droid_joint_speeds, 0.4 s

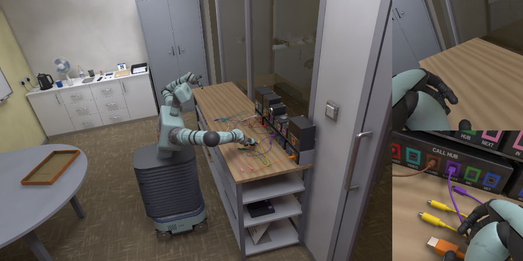R joints 123 87 -116 118 -136 34 -83, 600 -228 21, 11 47 -88, 97 -22 0, 16, tips 14 20 91, 14 59 91, 5 37 62. L joints 141 129 -85 131 -155 131 -113, 423 481 242, 52 -5 -85, -10 -100 0, 15, tips 14 -20 91, 14 -59 92, 6 -36 62. Torso joints 95. Base. Camera 114 -1619 1013, 8 87 -49, 98 -16 -13

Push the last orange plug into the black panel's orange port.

[-0.11, -0.05, 0.05, -0.01, -0.14, 0.00, 0.13, 0.81, 0.000, 0.000, 0.000, 0.000, 0.000, 0.000, 0.000, 0.000, 0.000, 0.00, 0.00, 0.00, 0.00, 0.00, 0.00, 0.00, 0.81, 0.000, 0.000, 0.000, 0.000, 0.000, 0.000, 0.000, 0.000, 0.000, 0.000, 0.000, 0.000, 0.000]
